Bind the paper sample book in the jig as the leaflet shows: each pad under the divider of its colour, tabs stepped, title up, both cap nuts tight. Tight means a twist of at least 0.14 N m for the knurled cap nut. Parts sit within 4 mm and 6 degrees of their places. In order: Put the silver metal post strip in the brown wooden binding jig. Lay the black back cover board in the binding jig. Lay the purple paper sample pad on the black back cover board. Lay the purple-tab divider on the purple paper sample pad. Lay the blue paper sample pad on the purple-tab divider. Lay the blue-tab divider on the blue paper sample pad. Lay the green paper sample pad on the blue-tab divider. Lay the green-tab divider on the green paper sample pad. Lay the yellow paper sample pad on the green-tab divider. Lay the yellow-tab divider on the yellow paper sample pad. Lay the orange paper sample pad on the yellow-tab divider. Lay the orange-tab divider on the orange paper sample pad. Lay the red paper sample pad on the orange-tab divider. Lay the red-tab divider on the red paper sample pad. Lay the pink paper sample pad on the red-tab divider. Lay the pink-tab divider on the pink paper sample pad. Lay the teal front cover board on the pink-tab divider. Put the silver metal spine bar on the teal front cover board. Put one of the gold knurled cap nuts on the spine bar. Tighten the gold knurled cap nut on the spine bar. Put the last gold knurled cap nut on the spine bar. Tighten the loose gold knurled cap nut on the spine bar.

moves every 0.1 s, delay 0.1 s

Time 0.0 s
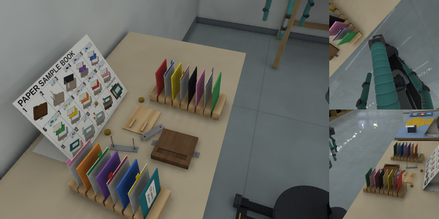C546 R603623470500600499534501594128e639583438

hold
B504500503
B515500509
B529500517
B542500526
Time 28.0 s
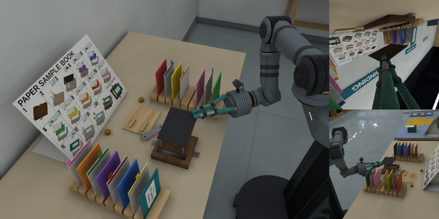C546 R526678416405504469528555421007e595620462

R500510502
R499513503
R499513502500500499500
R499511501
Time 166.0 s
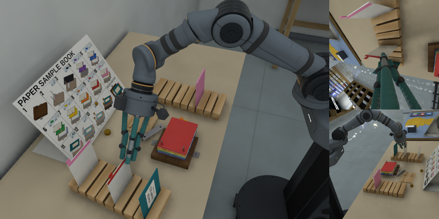C546 R472669364479580444489555583023e539580399

R498503499
hold
hold
hold
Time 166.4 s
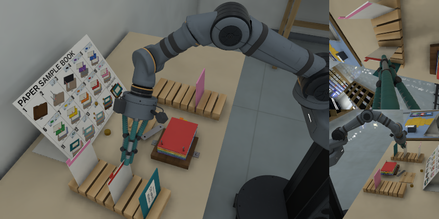C546 R471671364478580444489555583007e538582398

hold
hold
hold
R500491500
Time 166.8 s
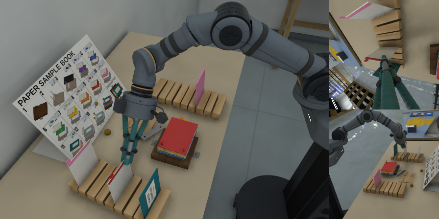C546 R472671364477580444489555583006e538582398

R499481501
R500469504499500500500
R502461508496500501500e511484507
R507456520490500504500
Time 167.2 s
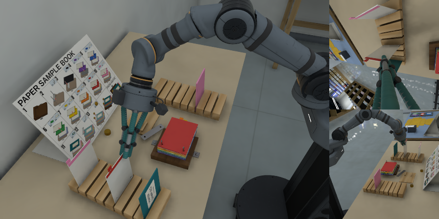C546 R471661365477579443489556582005e540578399

R513455533485500507500
R516455541481501509500
R518457541480501508500
R521464538480504504500
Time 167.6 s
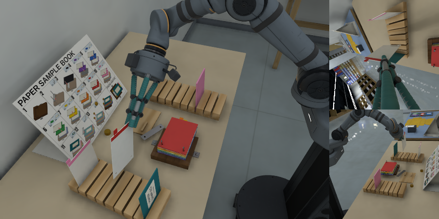C546 R477642379468562428483571569005e548569410

R524474534479507499500
R526488528479510494500
R528499523479512489500
R528507519480512487500
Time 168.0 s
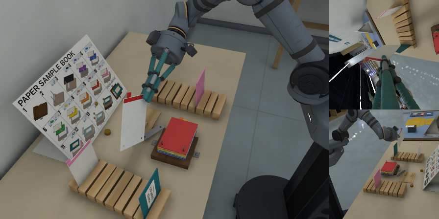C546 R488632392459540418493588546005e555567425

R528511517481512487500
R528515517481512487500
R529518516481512487500
R529520515481512487500
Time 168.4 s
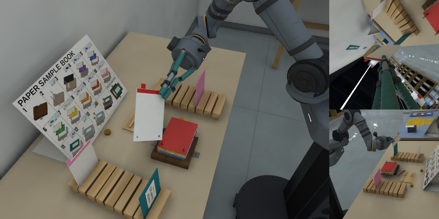C546 R500637400449525418518597518005e560569435

R528520514482512487500
R528520514482512487500e516523529
R528521514482512487500e519525530
R526522514482512487500
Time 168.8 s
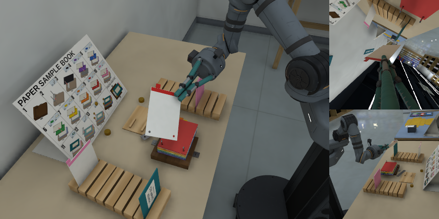C546 R512646407436513424536592486005e565578449

R523524515482512487500
R519528515482512487500
R516532514482512487500
R513534513483512487500
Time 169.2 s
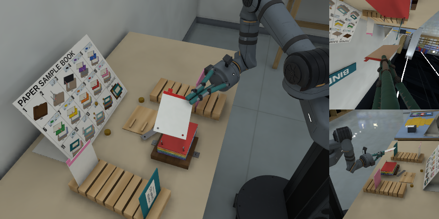C546 R521657413425506435546576454005e575592464

R510534513484511488500
R506531511488508490500
R504527507493505493500
R502522503497503496500
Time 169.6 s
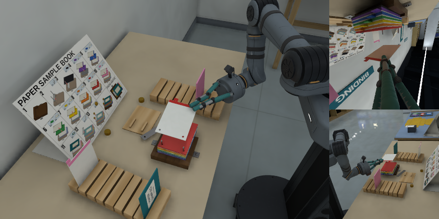C546 R525671418417504445547556432005e584610473

R500517501499501498500
R500509500
R500503500
hold
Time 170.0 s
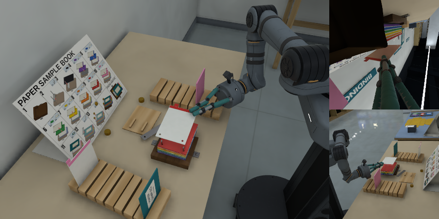C546 R525677419416505446548554430005e585617475

hold
hold
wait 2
R501505499
R502511498
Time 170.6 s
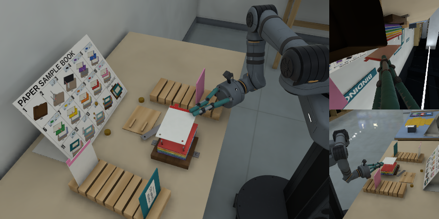C546 R525677418416506446548554430005e585617475

R503514498500501499500
R503514499
R502510499501500499500
R500507499
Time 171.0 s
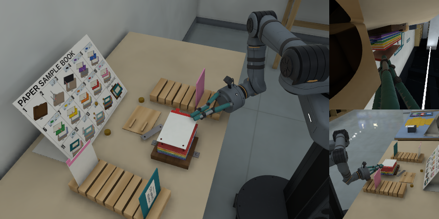C546 R527683418415506447548553430005e587622475

R499505501
R499503501501500500500
R500501500
R500501499
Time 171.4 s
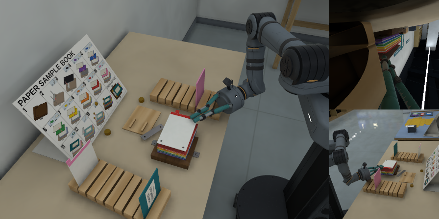C546 R526685418416507446548554431005e586624475

R500501498
R501501499
hold
R501500501501500499500
